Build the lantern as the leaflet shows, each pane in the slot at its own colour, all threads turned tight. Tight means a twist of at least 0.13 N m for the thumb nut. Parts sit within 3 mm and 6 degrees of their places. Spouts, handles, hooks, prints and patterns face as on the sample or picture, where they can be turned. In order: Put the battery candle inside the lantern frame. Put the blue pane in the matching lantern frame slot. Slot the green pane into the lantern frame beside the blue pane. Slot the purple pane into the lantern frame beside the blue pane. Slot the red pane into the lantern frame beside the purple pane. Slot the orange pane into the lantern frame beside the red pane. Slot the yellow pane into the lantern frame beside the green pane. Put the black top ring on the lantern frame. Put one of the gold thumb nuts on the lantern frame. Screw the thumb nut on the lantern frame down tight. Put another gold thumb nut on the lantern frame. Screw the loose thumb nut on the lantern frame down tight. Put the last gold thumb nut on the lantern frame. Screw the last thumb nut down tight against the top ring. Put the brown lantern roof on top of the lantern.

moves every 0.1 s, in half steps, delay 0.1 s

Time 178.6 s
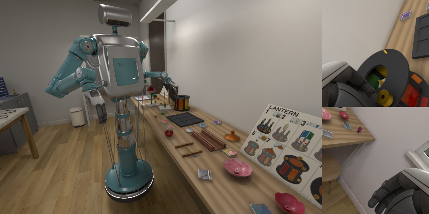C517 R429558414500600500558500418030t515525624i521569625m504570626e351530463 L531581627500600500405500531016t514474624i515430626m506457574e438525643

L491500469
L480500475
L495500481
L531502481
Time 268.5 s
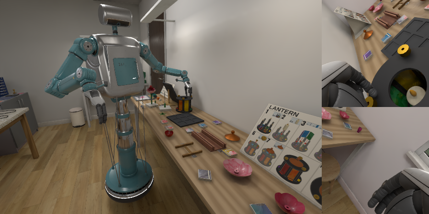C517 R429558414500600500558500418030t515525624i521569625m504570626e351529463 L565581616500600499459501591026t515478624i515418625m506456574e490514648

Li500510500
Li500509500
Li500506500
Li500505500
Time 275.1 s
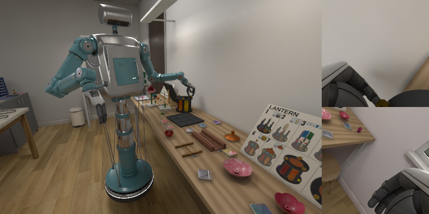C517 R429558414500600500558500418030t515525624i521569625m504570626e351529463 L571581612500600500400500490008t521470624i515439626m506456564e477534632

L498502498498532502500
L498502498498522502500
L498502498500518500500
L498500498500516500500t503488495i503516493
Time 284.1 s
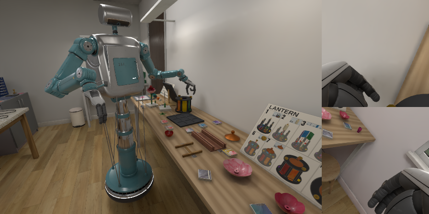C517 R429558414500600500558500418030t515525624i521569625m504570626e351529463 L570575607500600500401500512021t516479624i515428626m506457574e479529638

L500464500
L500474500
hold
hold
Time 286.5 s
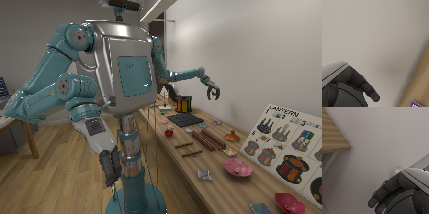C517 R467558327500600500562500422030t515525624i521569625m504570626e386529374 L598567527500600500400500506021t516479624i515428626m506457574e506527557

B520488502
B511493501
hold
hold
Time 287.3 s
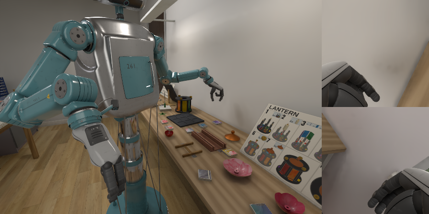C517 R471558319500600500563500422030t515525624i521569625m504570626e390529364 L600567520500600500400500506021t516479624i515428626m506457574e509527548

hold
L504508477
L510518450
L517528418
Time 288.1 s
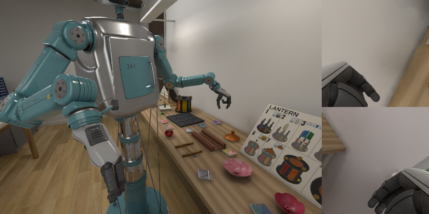C517 R471558319500600500563500422030t515525624i521569625m504570626e390529363 L605576495500600501400500506021t516478624i515428626m506457574e517534534

L523542383
L521552395
L516564412
L508564448
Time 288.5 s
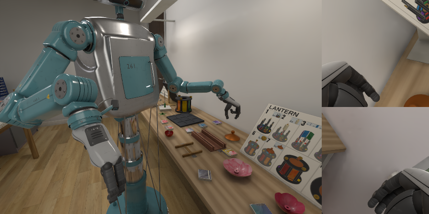C517 R471558319500600500563500422030t515525624i521569625m504570626e390529363 L610586472500600501400500506021t516478624i515428626m506457574e524538515

L503552481
L500530500
hold
L500502500
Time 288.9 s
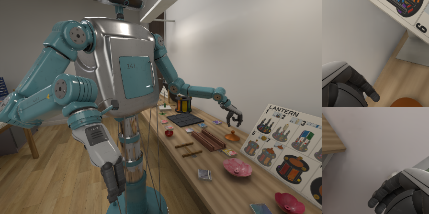C517 R471558319500600500563500422030t515525624i521569625m504570626e390529363 L611595467500600500400500506021t516479624i515428626m506457574e525538507

L500500500
hold
L500506502
L502520500
L502534498
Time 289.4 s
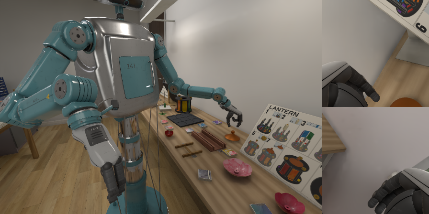C517 R471558319500600500563500422030t515525624i521569625m504570626e390529363 L611596467500600500400500506021t516479624i515428626m506457574e525538507

L502542498
L500540500
L500534500
L500524500
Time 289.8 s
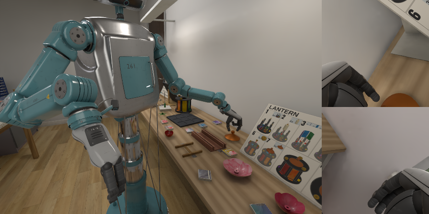C517 R471558319500600500563500422030t515525624i521569625m504570626e390529363 L611602467500600500400500506021t516478624i515428626m506457574e525538505

hold
hold
hold
hold
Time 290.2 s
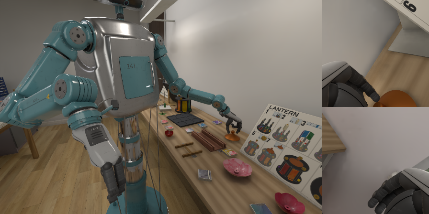C517 R471558319500600500563500422030t515525624i521569625m504570626e390529363 L611606467500600500400500506021t516479624i515428626m506457574e526538503

Lt499497500i500504500
Lt499495500i500507500
hold
Lt500495500i500507500
Lt500496500i500507500
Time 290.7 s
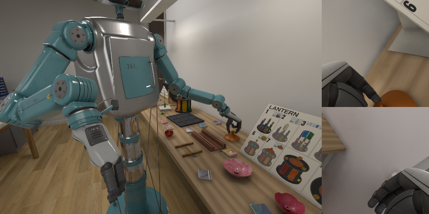C517 R471558319500600500563500422030t515525624i521569625m504570626e390529363 L611606467500600500400500506014t515474624i515434626m506457574e526538503

Lt500496500i500507500
Lt500496500i501507499
Lt500499500i500503499
Lt501493498i502509497m500500499
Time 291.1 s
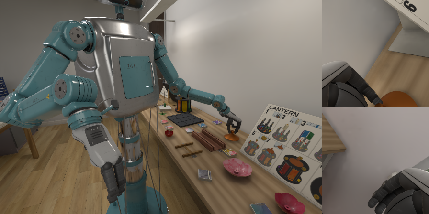C517 R471558319500600500563500422030t515525624i521569625m504570626e390529363 L611606467500600500400500506008t515471625i515440626m506457574e526538503

Lt501486496i502515495m500500497
Lt502481494i503519493
Li503518493m500500497
Lt502480494i503518493m500500497
Lt502481494m500500497
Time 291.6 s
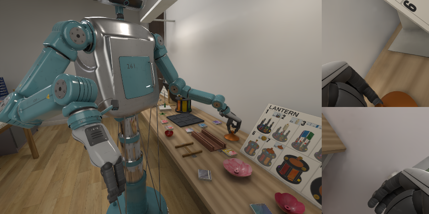C517 R471558319500600500563500422030t515525624i521569625m504570626e390529363 L611606467500600500400500506006t515470624i516442625m506457571e526538503

Lm500500497
hold
L500486500m500500497
L500462500
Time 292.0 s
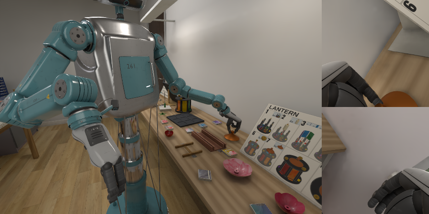C517 R471558319500600500563500422030t515525624i521569625m504570626e390529363 L611606467500600500400500506006t515470624i516442626m506456568e526538503

L498430502m500500497
L497402507
L493386517
L486384537m500499498
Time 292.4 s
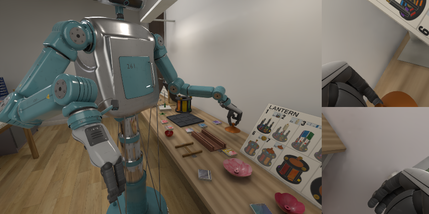C517 R471558319500600500563500422030t515525624i521569625m504570626e390529363 L611590468501600500400501506006t515470624i516442626m506456564e525538508

L475398559
L465418585
L456444602
L451466611
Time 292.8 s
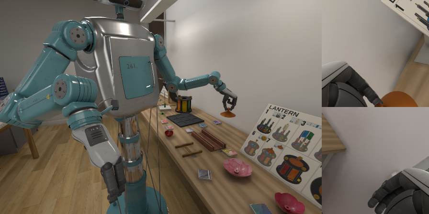C517 R471558319500600500563500422030t515525624i521569625m504570626e390529363 L605570482501600500400501506007t515470624i516442626m506455563e522537521

L450482616
L450488618
L450492618
L450492618
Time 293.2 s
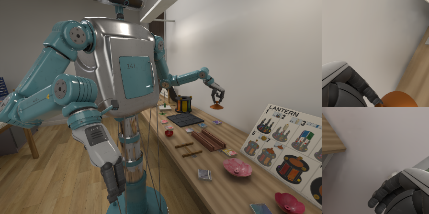C517 R471558319500600500563500422030t515525624i521569625m504570626e390529363 L595566506500600500400500506007t515470624i516442626m506455563e509534539

L450492618
L450492618
L450492618
L450492618
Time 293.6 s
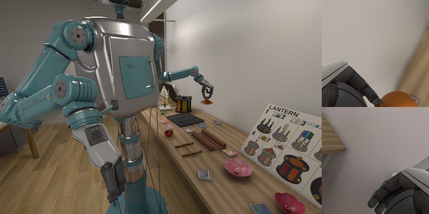C517 R471558319500600500563500422030t515525624i521569625m504570626e390529363 L584564531500600500400500506007t515470624i516442626m506455563e493527552

L450492618
L450492618
L450494618
L452492617e460472513
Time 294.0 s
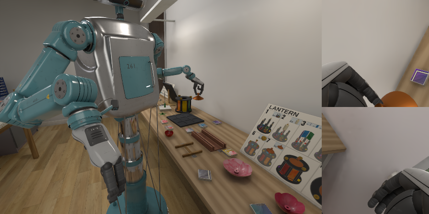C517 R471558319500600500563500422030t515525624i521569625m504570626e390529363 L574563555500600500400500506007t515470624i516442626m506455563e479519558

L450492616e470488501
L450492616e480492501
L450492616e494500499
L450492618e503494506
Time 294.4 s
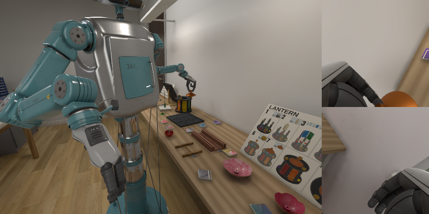C517 R471558319500600500563500422030t515525624i521569625m504570626e390529363 L563561580500600500400500506007t515470624i516442626m506455563e472515560

L451502611e510488511
L456516602
L466532577
L484542541
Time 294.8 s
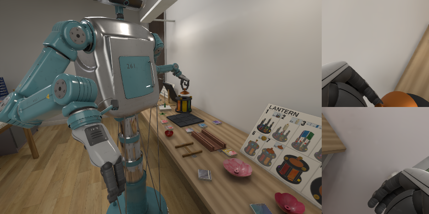C517 R471558319500600500563500422030t515525624i521569625m504570626e390529363 L553562602500600500400500506007t515470624i516442626m506455563e474513562

L496538513
L500520500
hold
L500500500
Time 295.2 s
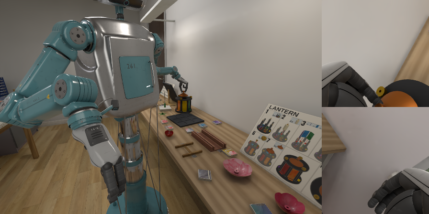C517 R471558319500600500563500422030t515525624i521569625m504570626e390529363 L552569605500600500400500506007t515470624i516442626m506455563e477514561

hold
hold
L500504500
L502508500
L502512500
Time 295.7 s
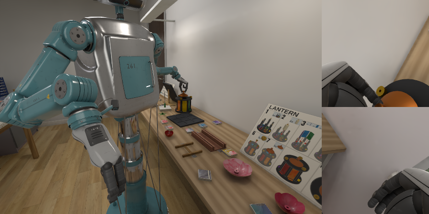C517 R471558319500600500563500422030t515525624i521569625m504570626e390529364 L552569606500600500400500506007t515470624i516442626m506455563e477514561

L502512500
L502512498
L502512498500498500500
L500510500
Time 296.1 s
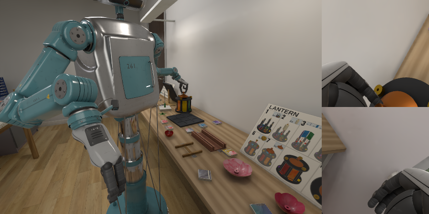C517 R471558319500600500563500422030t515525624i521569625m504570626e390529364 L553571605500600500400500506007t515470624i516442626m506455563e478515561

L500510500
L500508500
L500508500
L500508500
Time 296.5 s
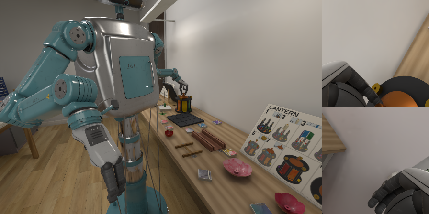C517 R471558319500600500563500422030t515525624i521569625m504570626e390529364 L553574605500600500400500505007t515470624i516442626m506455563e478516560

L500510500t503480493
L500508500
hold
hold
